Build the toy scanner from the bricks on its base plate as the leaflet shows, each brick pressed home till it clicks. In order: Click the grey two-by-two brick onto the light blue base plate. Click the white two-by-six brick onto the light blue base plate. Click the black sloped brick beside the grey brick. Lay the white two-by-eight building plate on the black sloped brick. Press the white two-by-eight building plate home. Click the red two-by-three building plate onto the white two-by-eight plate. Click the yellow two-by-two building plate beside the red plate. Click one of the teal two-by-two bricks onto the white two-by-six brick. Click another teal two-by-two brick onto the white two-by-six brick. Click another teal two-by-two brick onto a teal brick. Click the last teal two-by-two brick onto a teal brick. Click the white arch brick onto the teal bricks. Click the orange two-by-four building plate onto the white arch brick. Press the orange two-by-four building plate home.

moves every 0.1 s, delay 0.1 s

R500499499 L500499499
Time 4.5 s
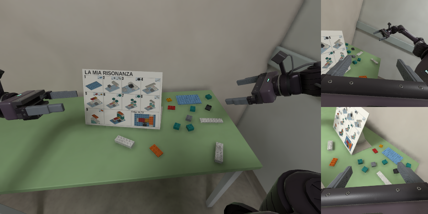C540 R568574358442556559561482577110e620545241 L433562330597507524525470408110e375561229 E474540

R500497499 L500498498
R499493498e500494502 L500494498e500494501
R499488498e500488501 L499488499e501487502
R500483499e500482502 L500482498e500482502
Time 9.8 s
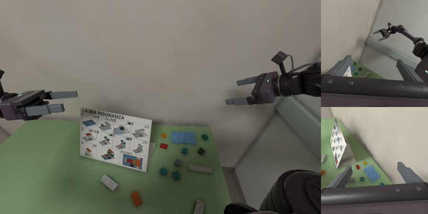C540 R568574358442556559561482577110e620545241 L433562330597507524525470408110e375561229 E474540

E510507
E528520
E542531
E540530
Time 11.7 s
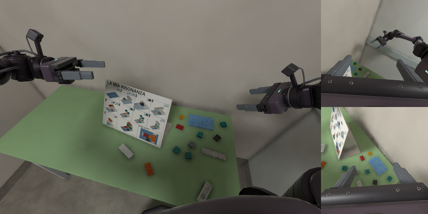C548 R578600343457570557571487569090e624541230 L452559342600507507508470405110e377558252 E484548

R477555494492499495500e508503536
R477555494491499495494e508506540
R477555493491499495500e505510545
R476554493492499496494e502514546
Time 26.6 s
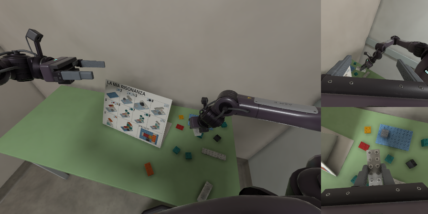C548 R550651354498591542600500504030e614564290 L453559342600507507508470405110e377558252 E484548

R544515540501512499500
R542515539501512500500
R540519536500511500500
R532525530501509500500
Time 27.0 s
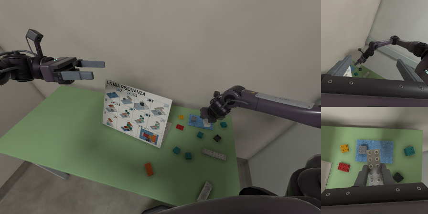C548 R570659372506591541599500485030e612566293 L453559341600507507508470405110e377558252 E484548

R523532522501507500500
R514535513500504500500
R507534506500502499500
R501528501501501499500
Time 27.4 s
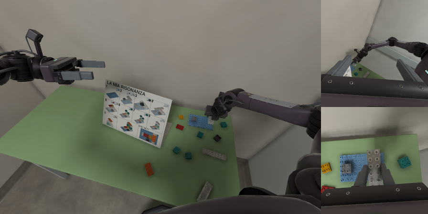C548 R579673381510591540597500476030e606573297 L453559341600507507508470405110e377558251 E484548

R499520498
R499510498
hold
hold
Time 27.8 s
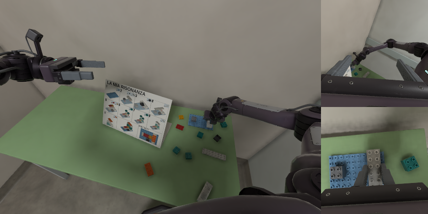C548 R580681382511591541597500475030e604575298 L453559341600507507508470405110e377558251 E484548

hold
hold
R499498499
R498498498
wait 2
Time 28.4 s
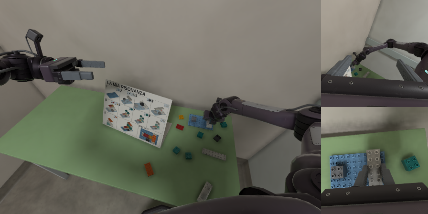C548 R579681381511591541597499475030e604575298 L453559341600507507508470405110e377558251 E484548

R500499499
hold
R499500499
R499503499
R499504499
R499503499
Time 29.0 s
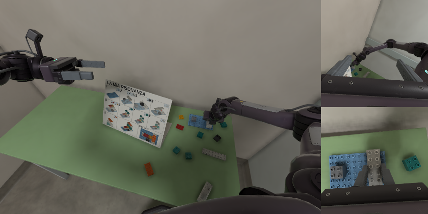C548 R579682382511591541597500475030e604576298 L453559341600507507508470405110e377558251 E484548

R500502498
R500501498
R500502499
R500505499
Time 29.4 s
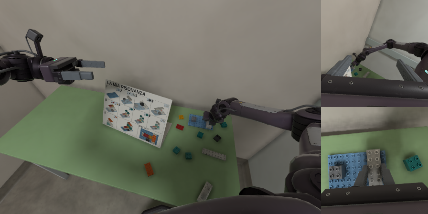C548 R579683382511591541597500475030e603577299 L453559341600507507508470405110e377558252 E484548

R500508500499500501500
R500511500
R501515501
R501518501
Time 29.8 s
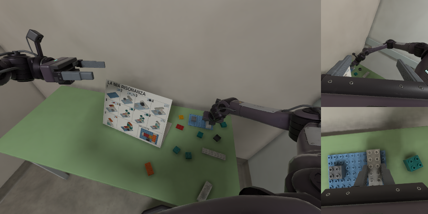C548 R580684384510591541597500475031e603578301 L453559342600507507508471405110e377559254 E484548

R501520501498500500500
hold
R501514499
R501509498499500500500
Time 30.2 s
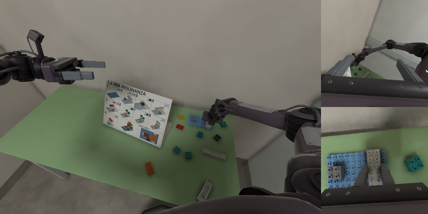C548 R580684384511591541597500475030e602578302 L453559343600507507508471405110e378559254 E484548

R501505497
R500502497
R500500497
R500500497500500500500
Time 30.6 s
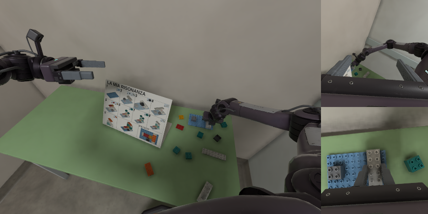C548 R579684382511591541597500475030e603577299 L453559342600507507508470405110e377558252 E484548

hold
hold
hold
R500500498500500500510
hold
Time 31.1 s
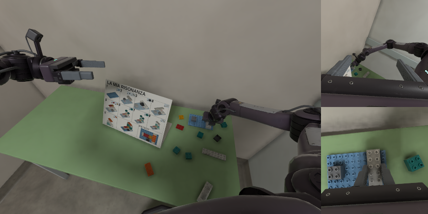C548 R579684382511591541597500475030e603577299 L453559341600507507508470405110e377558252 E484548

hold
hold
hold
R500499500
R500494500
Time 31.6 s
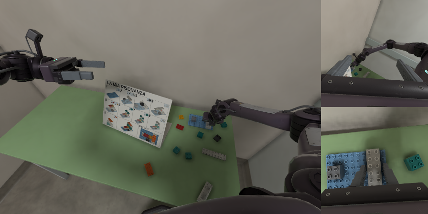C548 R579684381511591541597500475040e603577299 L453559341600507507508470405110e377558251 E484548

R500486499
R500472496500502500504
R500458490500505500500
R501457478500512500513e514480492
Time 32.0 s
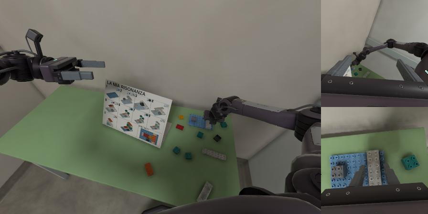C548 R579678381511591541596500473044e605574297 L453559341600507507508470405110e377558251 E484548

R502469462500521500500
R503483452500528500505
R503493448499530500500
R504506453499528500500
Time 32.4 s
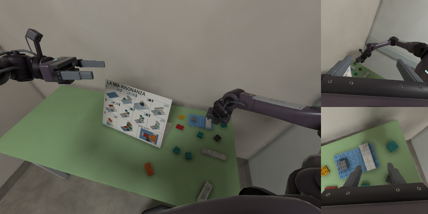C548 R580664367522591536585500447062e612567292 L453559341600507507508470405110e377558252 E484548

R507523461500524500500
R507530474500517500500
R506525489
R504516498
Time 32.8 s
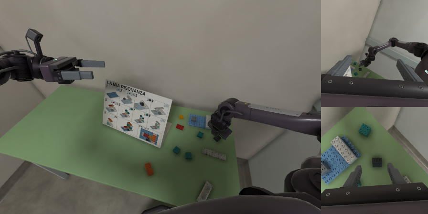C548 R583673350533591526560501420062e611571292 L453559341600507507508470405110e377558252 E484548

hold
R500500499500500500500
hold
hold
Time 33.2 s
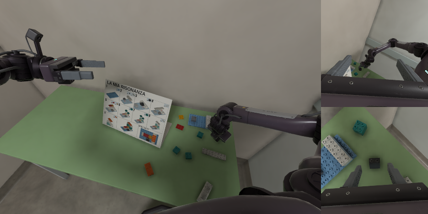C548 R584676350533591525560500420062e611572292 L453559341600507507508470405110e377558252 E484548

R501503500500501500493
R503508501500502499484
R505514503500502499500
R506518504500502500500
R506515503
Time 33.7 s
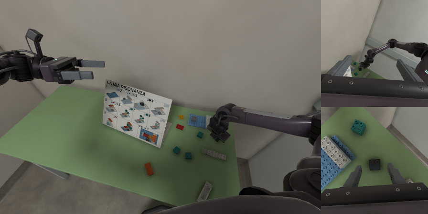C548 R586681352535591524558500419062e609575293 L453559341600507507508470405110e377558252 E484548

R504510501
R502504500
R500501499500500500460
R499500499500500500460
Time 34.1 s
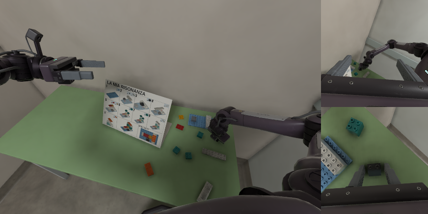C548 R587685352535591524557500418039e608576294 L453559341600507507508470405110e377558252 E484548

R500499499501500500468
hold
R500498499500500500500
R500493499
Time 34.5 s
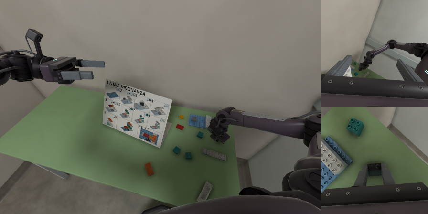C548 R587685352535591524557500418030e608576293 L453559341600507507508470405110e377558252 E484548

R498485501500499500500
R493477508500493500500
R485473516500486500500
R478479525500480500500
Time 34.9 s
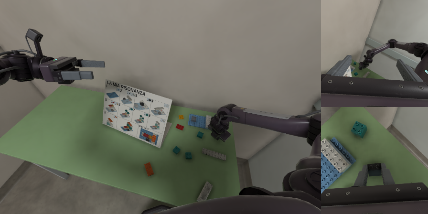C548 R585678355533591527564500423030e610573293 L453559341600507507508470405110e377558252 E484548

R474487530500476500500
R472491531500475500500e491498512
R472493531501475500500e489498513
R474496529501476500500
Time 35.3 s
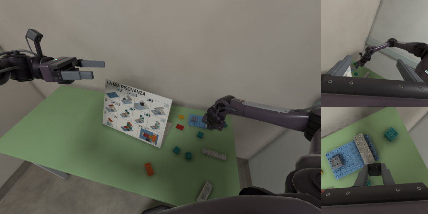C548 R573673368521591536587500450030e606572297 L453559341600507507508470405110e377558252 E484548

R477501523500479500500
R485506514501487500500
R494511505501494501500
R499508500
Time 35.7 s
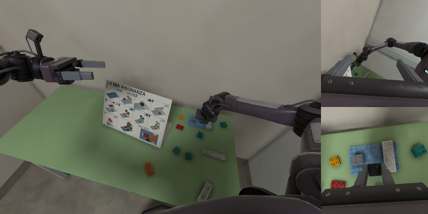C548 R565675377511591541597500474030e603574300 L453559341600507507508470405110e377558251 E484548

R500502499500500500500
hold
hold
R500504499
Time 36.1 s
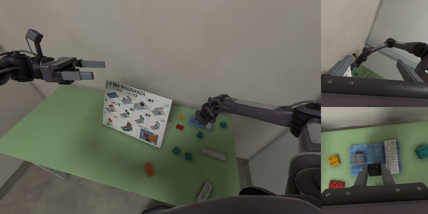C548 R565676378511591541597500475030e603574300 L453559341600507507508470405110e377558251 E484548

R501510498
R501513497
R500512498
R500508498
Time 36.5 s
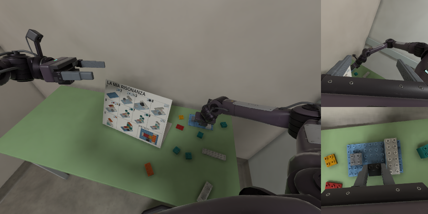C548 R565681377511591541597500474030e601576301 L453559341600507507508470405110e377558251 E484548

R500503498
R500501499
R500502499
R500504499
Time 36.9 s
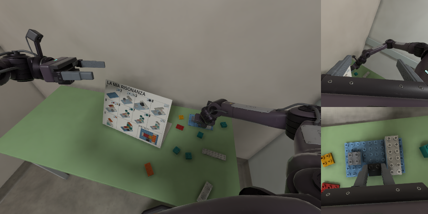C548 R565683377511591541597500475030e601577301 L453559341600507507508470405110e377558251 E484548

R500506499
R500508499
R500509500
hold
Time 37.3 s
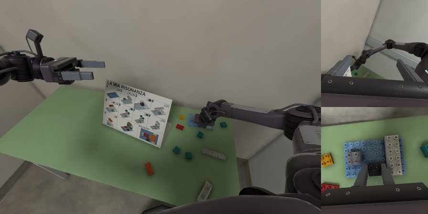C548 R566684378511590541597500474031e600578302 L453559342600507507508470405110e377559252 E484548

hold
R500504499
R500501498
hold
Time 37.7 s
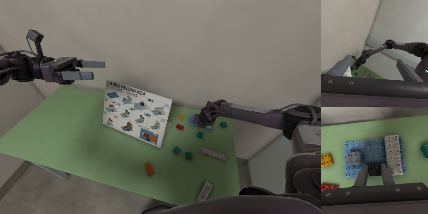C548 R566684378511590541597500474030e600578302 L452559342600507507508470405110e377558252 E484548

hold
hold
hold
R500501498500500500510
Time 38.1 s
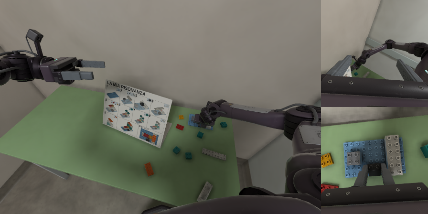C548 R566684378511590541597500474030e600578301 L453559341600507507508470405110e377558252 E484548

hold
hold
hold
R499498499
R500489499
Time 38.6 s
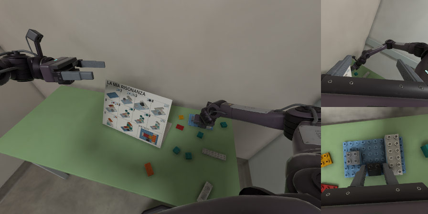C548 R565684377511591541597500474040e600578301 L453559341600507507508470405110e377558251 E484548

R500479498500499500500
R501466493500494500500
R503457486500488500509
R505467476499480500500
